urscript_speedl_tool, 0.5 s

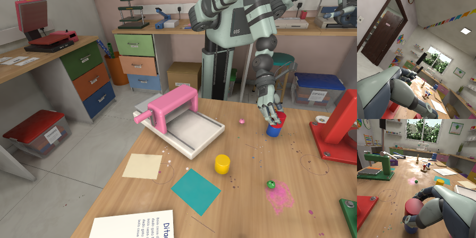R 312 392 451, 48 76 -44, -67 -1 -74, 38, tips 13 13 105, 20 63 105, 5 65 105, -9 35 52. L 524 139 644, -93 2 -38, -37 11 92, 81, tips 13 10 103, 18 -89 104, 3 -89 105, -11 -90 102. Camera 1246, -4 64 77, 100 7 0

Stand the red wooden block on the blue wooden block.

speedl(in_tool([0.000, -0.001, 0.000, 0.00, 0.00, 0.00]), a=5) # right
rq_move(130) # right
set_thumb([0.000, -0.007, 0.001]) # right
set_index([0.000, 0.002, 0.000]) # right
set_middle([0.000, 0.007, 0.001]) # right
set_ring([0.000, 0.000, 0.000]) # right
speedl(in_tool([0.000, 0.000, 0.000, 0.00, 0.00, 0.00]), a=5) # left
rq_move(0) # left
set_thumb([0.000, 0.000, 0.000]) # left
set_index([0.000, 0.000, 0.000]) # left
set_middle([0.000, 0.000, 0.000]) # left
set_ring([0.000, 0.000, 0.000]) # left
